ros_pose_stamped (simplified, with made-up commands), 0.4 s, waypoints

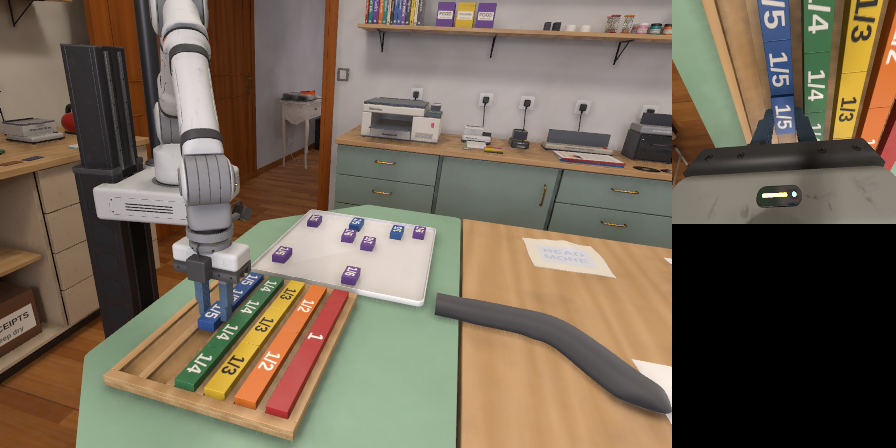R 331 -532 898, 0 1 -100, 98 -22 0, 29. Base. Camera 547 -1098 1295, -4 93 -37, 100 6 6
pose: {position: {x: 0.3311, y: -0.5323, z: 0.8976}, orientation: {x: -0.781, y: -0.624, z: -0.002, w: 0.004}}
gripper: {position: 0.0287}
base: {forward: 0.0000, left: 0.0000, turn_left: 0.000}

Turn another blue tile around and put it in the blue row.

pose: {position: {x: 0.3318, y: -0.5305, z: 0.8924}, orientation: {x: -0.781, y: -0.624, z: -0.002, w: 0.004}}
gripper: {position: 0.0189}
